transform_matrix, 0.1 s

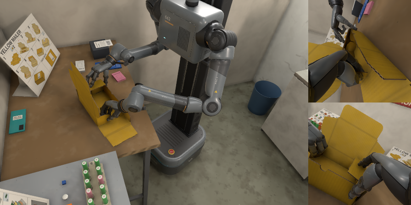R 477 -219 879, 45 14 -88, 89 -9 44, 85, tips 17 -4 125, 28 94 127, 6 100 125, -13 41 65. L 550 -17 832, 50 -13 -85, 9 99 -10, 0, tips 14 -38 122, 24 -51 123, 6 -52 124, -13 -55 120. Base. Camera 908 673 1743, -48 -49 -72, -75 66 5
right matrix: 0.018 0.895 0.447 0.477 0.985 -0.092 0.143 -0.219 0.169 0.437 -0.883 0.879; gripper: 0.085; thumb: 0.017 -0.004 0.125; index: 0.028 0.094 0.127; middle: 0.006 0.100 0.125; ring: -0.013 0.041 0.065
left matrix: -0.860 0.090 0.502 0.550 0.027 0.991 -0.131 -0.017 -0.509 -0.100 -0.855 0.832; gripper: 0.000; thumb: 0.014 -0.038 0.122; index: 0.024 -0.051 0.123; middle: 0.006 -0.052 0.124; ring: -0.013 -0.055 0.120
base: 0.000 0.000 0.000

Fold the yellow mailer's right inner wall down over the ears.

right matrix: -0.019 0.946 0.322 0.482 0.997 -0.005 0.073 -0.215 0.071 0.323 -0.944 0.870; gripper: 0.080; thumb: 0.017 -0.001 0.126; index: 0.028 0.096 0.126; ring: -0.013 0.041 0.064
left matrix: -0.869 0.089 0.488 0.549 0.031 0.992 -0.126 -0.016 -0.495 -0.094 -0.864 0.821; thumb: 0.020 -0.062 0.111; index: 0.023 -0.037 0.117; middle: 0.006 -0.043 0.120; ring: -0.013 -0.053 0.119
